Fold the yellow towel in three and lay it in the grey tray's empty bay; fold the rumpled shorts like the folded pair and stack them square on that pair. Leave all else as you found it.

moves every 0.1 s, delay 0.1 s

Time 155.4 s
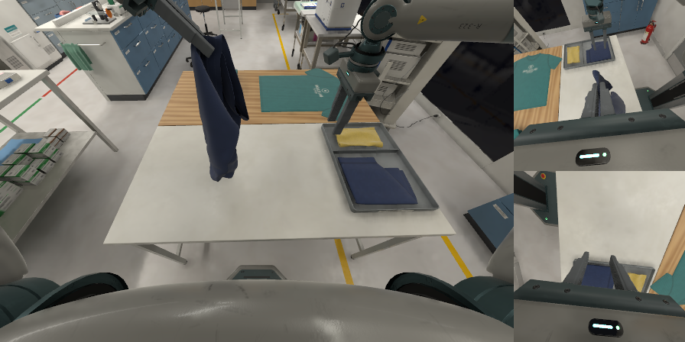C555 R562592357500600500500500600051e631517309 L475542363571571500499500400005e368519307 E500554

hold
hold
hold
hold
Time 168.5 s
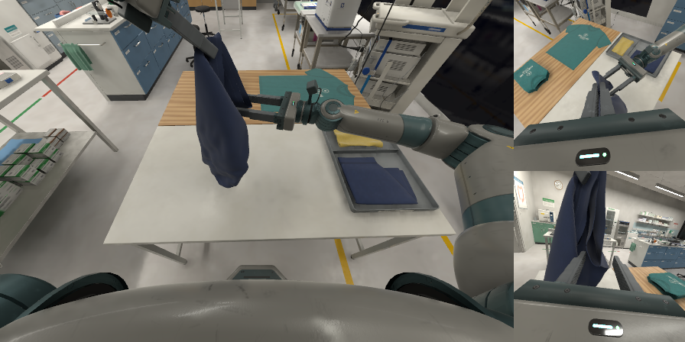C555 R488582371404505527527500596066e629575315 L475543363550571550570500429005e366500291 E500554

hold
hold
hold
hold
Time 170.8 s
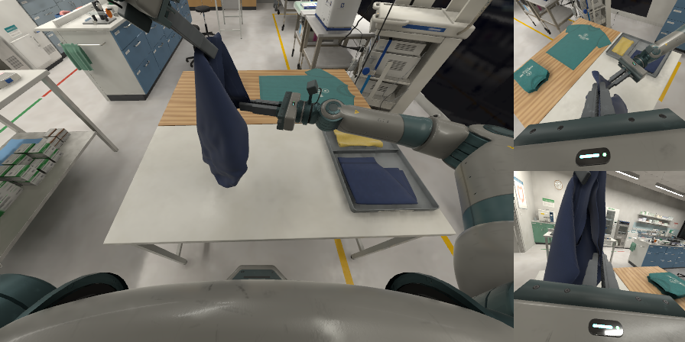C555 R488582371404505527527500596009e629574315 L475543363550571550570500429005e366500291 E500554

R503496498500500498500 L500499498500501500500
R507494498500499496500 L499499498500502500500
R513489499499498493500 L499500498500504500500
R517486499498497491500 L498500498500506500500
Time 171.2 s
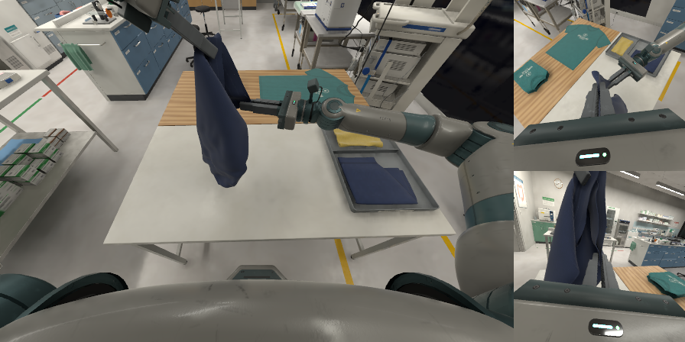C555 R489581371404507527527500596009e630571315 L475543363551571549570500428005e365500291 E500554

R523481498497496487500e511435498 L498502498500508500500
R528478498497495484500e510422494 L497502499500510500500
R530474498497495482500e507419491 L498502499500511500500
R528473497496494481500e502425490 L498502498500511499500
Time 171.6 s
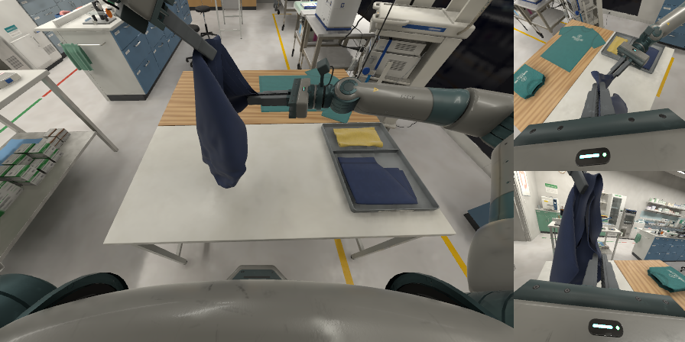C555 R496576371405520523523499597009e634552314 L474544363555571545563500422005e364504292 E500554

R525473497496495481500 L499502498500511499500
R523474497496495480500 L499502498500511500500
R519474497497495480500 L500502498500512500500
R517473497498495480500 L501502498500512500500
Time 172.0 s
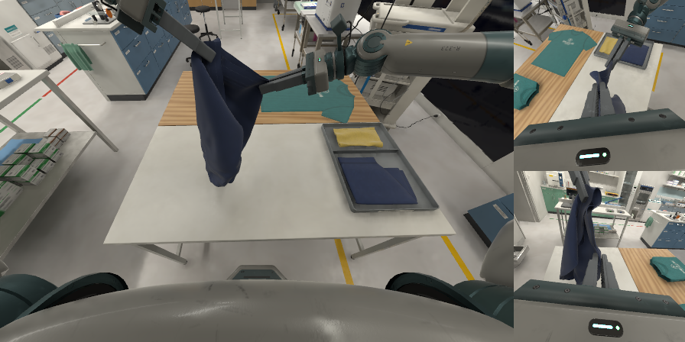C555 R505567371410541515516499599009e634528311 L474545363560571537552500415005e362509293 E500554

R516473497498495480500 L501502499500512500500
R515473496498495480500 L501502499500512500500
R514472496498495480500 L501502498500513500500
R514472495499495480500 L502501498500513500500e505508511
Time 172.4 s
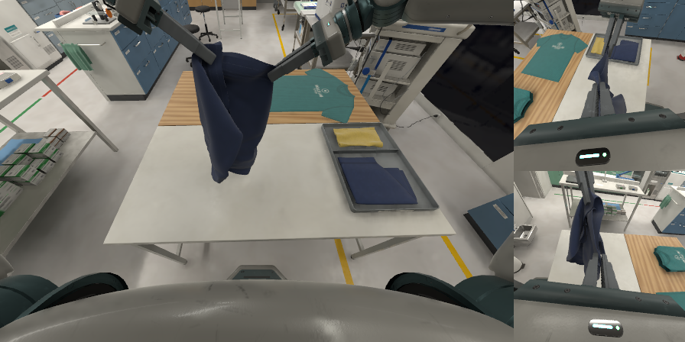C555 R511557370423563508509499600009e626506308 L474546363566571527538500408005e362514297 E500554

R513471495499496481500 L502501498500512500500
R512472495499496481500 L501501498500512501500
R510474495499496483500 L501502498500510501500
R508478496499497485500e470473501 L500501498500509501500
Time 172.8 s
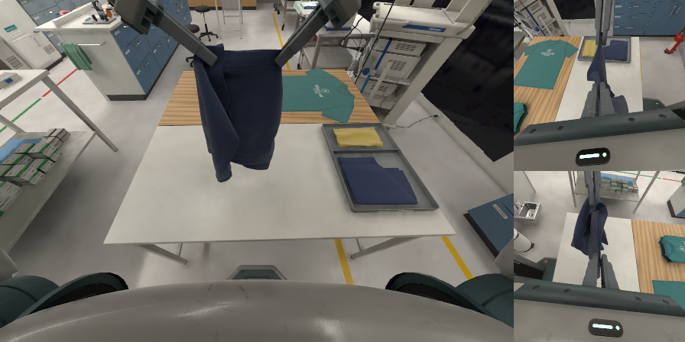C555 R515548369439579503504499600009e617494307 L475547363569570517525500403005e363516300 E500554

R506483497499498489500e476480500 L500501498500507501500
R504488497499498492500e482486501 L499501498500505501500
R504492498
hold
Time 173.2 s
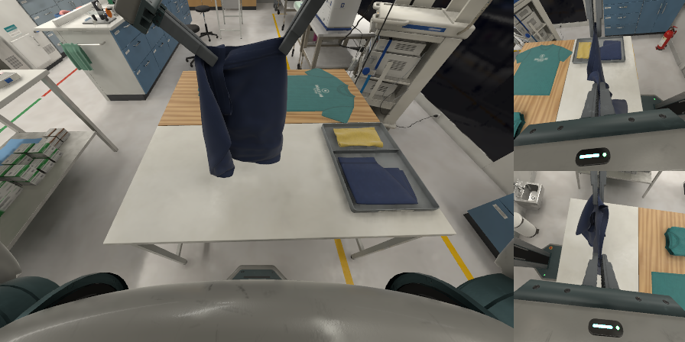C555 R516543368449586500501500600009e610488307 L476547363571570512517500401005e364518302 E500554

hold
R503498499
hold
hold
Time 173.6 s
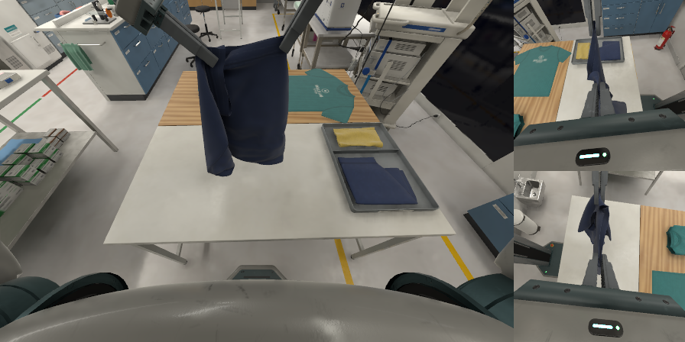C555 R516543368450587500500500600009e610488307 L476547363571570512516500401005e364518302 E500554

L496497498500500502525
L494496498500500502540
L489492497500500502540
L487489497500500501516
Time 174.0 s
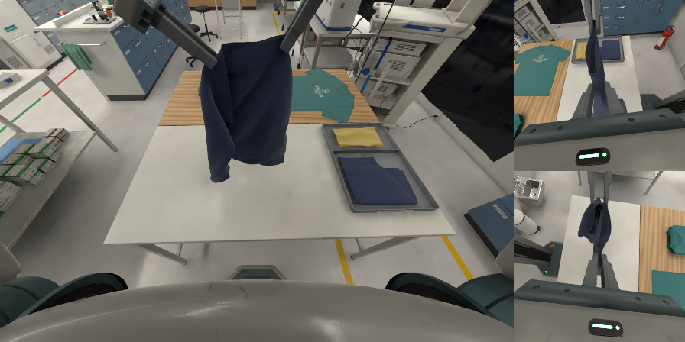C555 R517542368450587500500500600009e610488307 L475547363570570512516500401042e364518301 E500554

L480486496
L474484496500500500506
L470485495
L469487495
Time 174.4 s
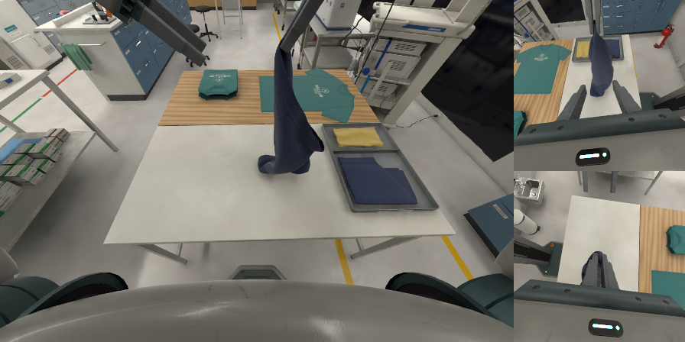C555 R517542368450587500500500600009e610488307 L468543362570571512516500401064e361518298 E500554

L471492495500501498500
L473496495500503497500
L474502495500504495500
L476505494501505494500e486517487
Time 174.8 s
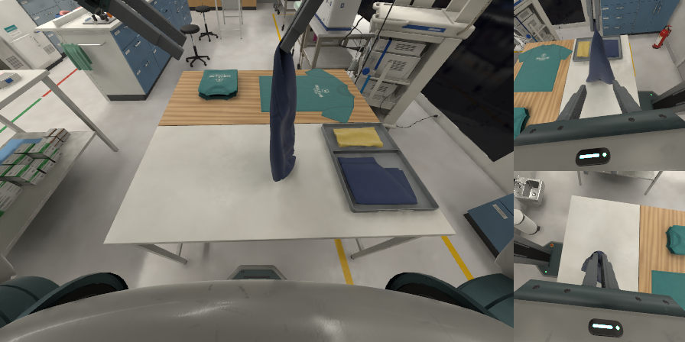C555 R517542368450587500500500600009e610488307 L458540361571569511515500401064e357521294 E500554

L476510493501505493500
L477513493501505493500
L477517493500505493500
L478521493500505493500
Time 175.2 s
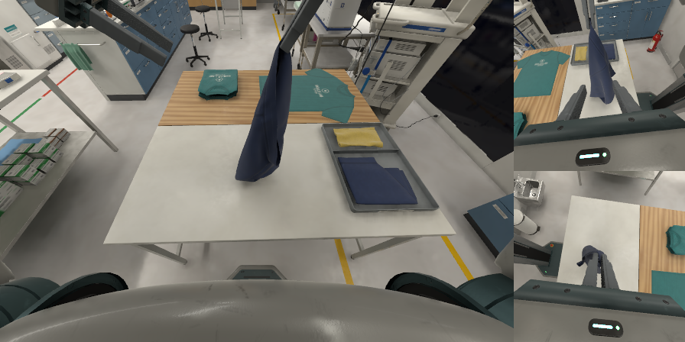C555 R516542368450587500500500600009e610488307 L449543359578562507509500400064e350529287 E500554

L479526493500505493500
L480529493501505493500
L483528493501504494500
L486526493501504495500
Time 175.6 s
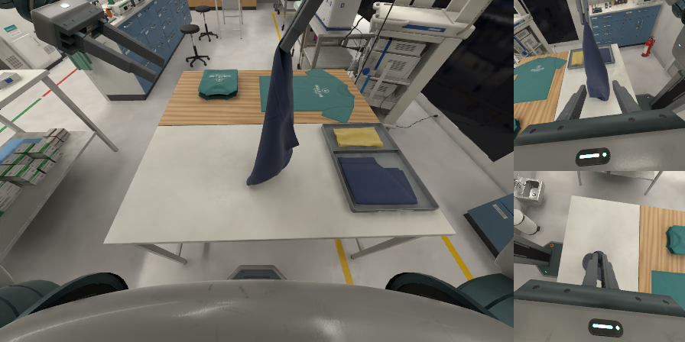C555 R517542368450587500500500600009e610488307 L441553357583556502503500400064e346538282 E500554

L491520494500503496500
L494515496500502497500
L498508497
hold
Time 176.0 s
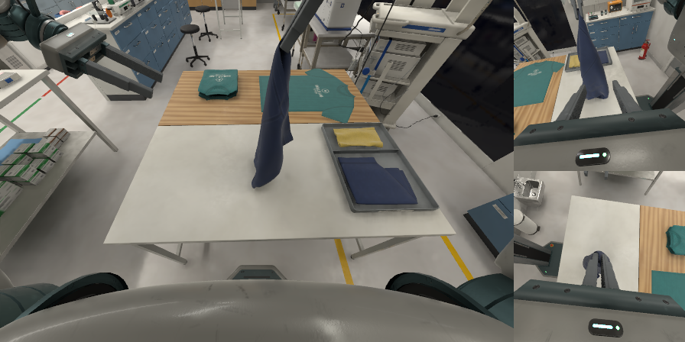C555 R517542368450587500500500600009e610488307 L437560356586551500500500400064e345542280 E500554

hold
hold
L501499499
hold
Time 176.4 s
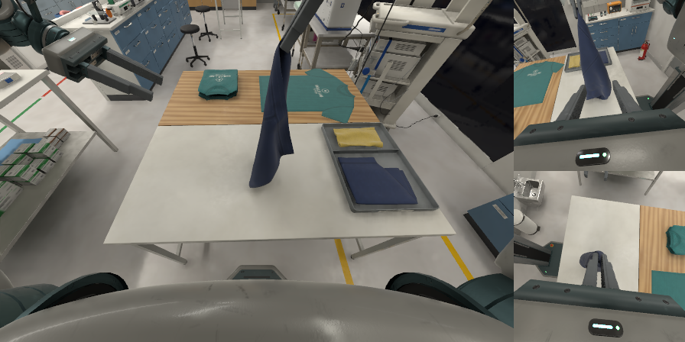C555 R517542368450587500500500600009e610488307 L437560356586551500500500400064e344542280 E500554

hold
hold
hold
hold
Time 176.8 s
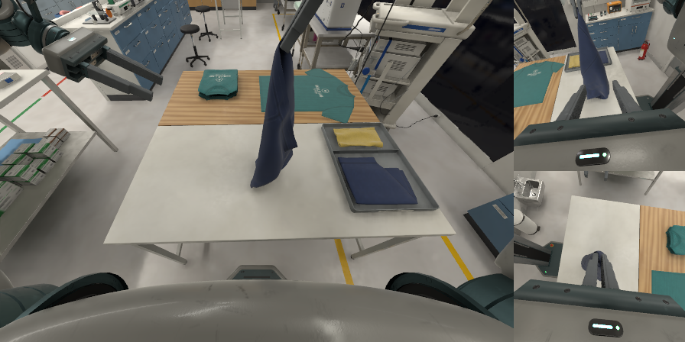C555 R517542368450587500500500600009e610488307 L437560356586551500500500400064e345542280 E500554

hold
hold
hold
hold
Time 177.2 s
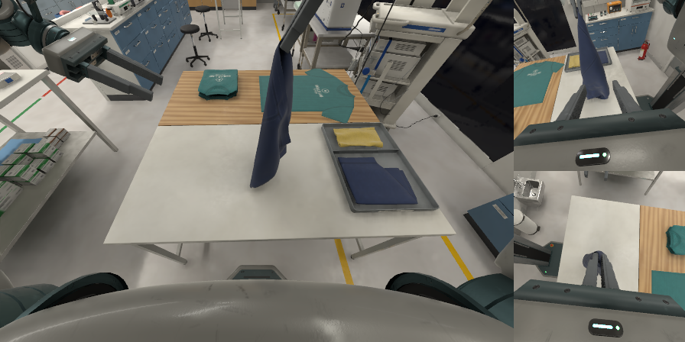C555 R517542368450587500500500600009e610488307 L437560356586551500500500400064e345542280 E500554

hold
hold
hold
hold
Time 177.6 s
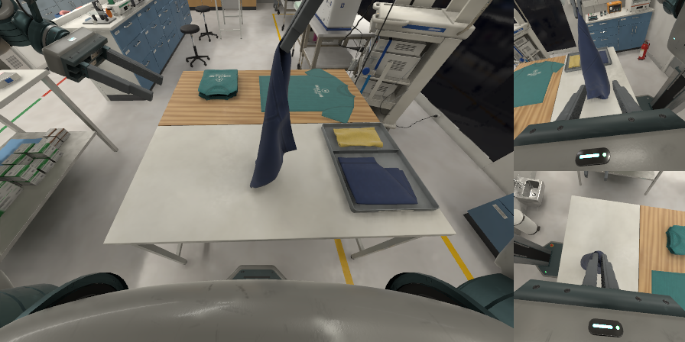C555 R517542368450587500500500600009e610488307 L437560356586551500500500400064e345542280 E500554

hold
hold
hold
hold
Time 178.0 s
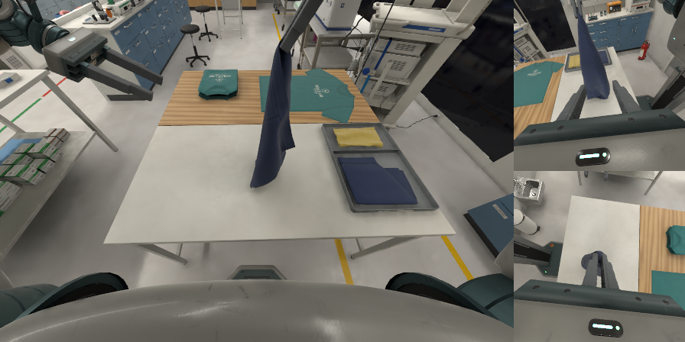C555 R517542368450587500500500600009e610488307 L437560356586551500500500400064e345542280 E500554

hold
hold
hold
hold
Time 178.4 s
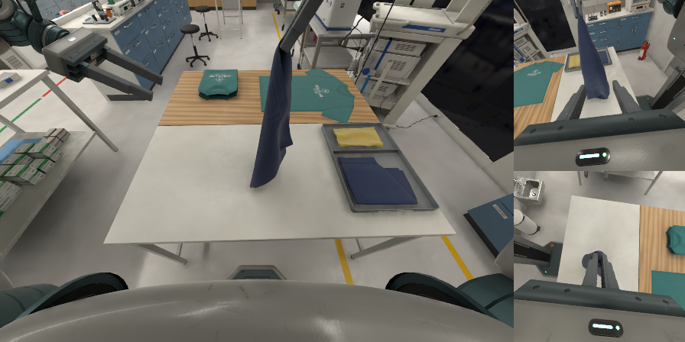C555 R517542368450587500500500600009e610488307 L437560356586551500500500400064e345542280 E500554

hold
hold
hold
hold
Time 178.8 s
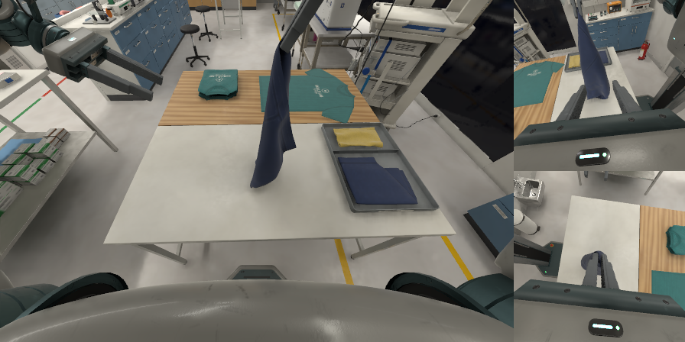C555 R517542368450587500500500600009e610488307 L437560356586551500500500400064e345542280 E500554

hold
hold
hold
hold
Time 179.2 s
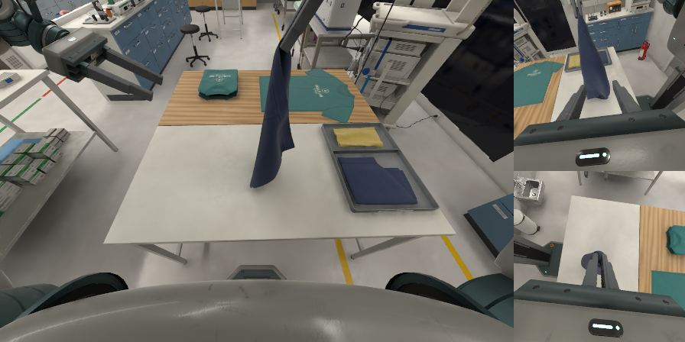C555 R517542368450587500500500600009e610488307 L437560356586551500500500400064e345542280 E500554

hold
hold
hold
hold
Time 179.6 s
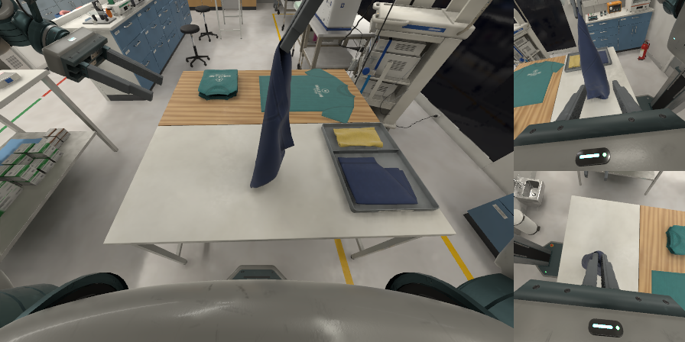C555 R517542368450587500500500600009e610488307 L437560356586551500500500400064e345542280 E500554

hold
hold
hold
hold
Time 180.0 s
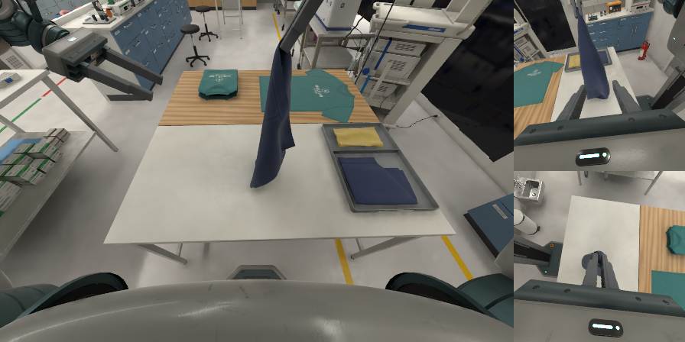C555 R517542368450587500500500600009e610488307 L437560356586551500500500400064e345542280 E500554

hold
hold
hold
hold
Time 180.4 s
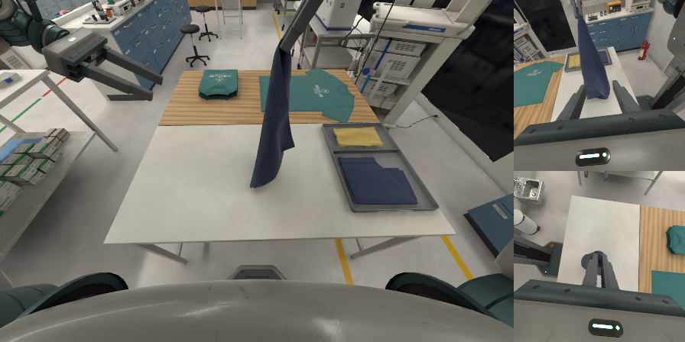C555 R517542368450587500500500600009e610488307 L437560356586551500500500400064e345542280 E500554

hold
hold
hold
hold
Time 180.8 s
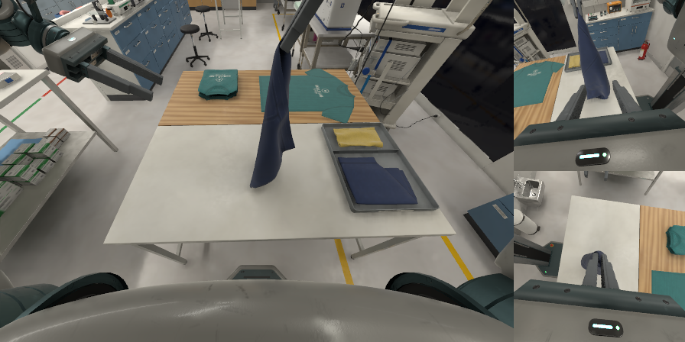C555 R517542368450587500500500600009e610488307 L437560356586551500500500400064e345542280 E500554

hold
hold
hold
hold
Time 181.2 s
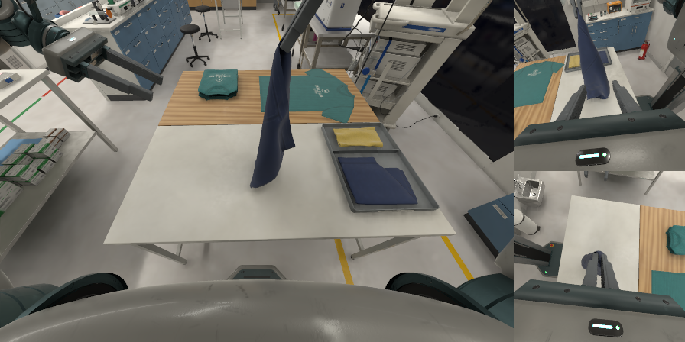C555 R517542368450587500500500600009e610488307 L437560356586551500500500400064e345542280 E500554

hold
hold
hold
hold
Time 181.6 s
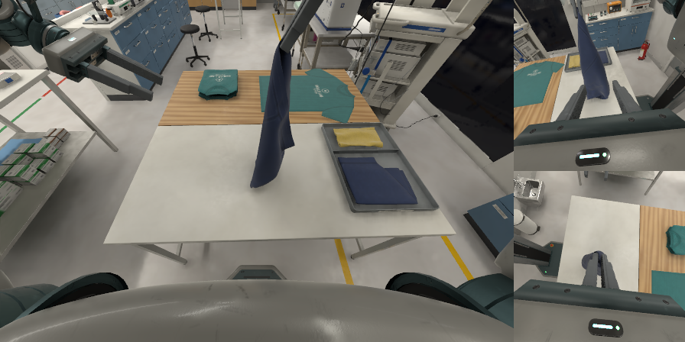C555 R517542368450587500500500600009e610488307 L437560356586551500500500400064e345542280 E500554

hold
hold
hold
hold
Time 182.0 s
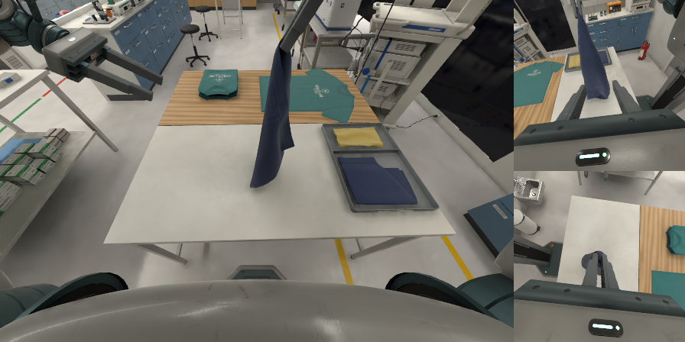C555 R517542368450587500500500600009e610488307 L437560356586551500500500400064e345542280 E500554

hold
hold
hold
hold
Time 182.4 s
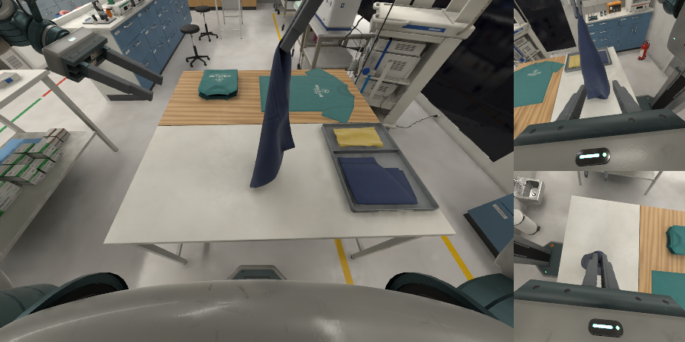C555 R517542368450587500500500600009e610488307 L437560356586551500500500400064e345542280 E500554

hold
hold
hold
R501499499500502500500 L501500498
R501499499500504500500 L502502498500499500500
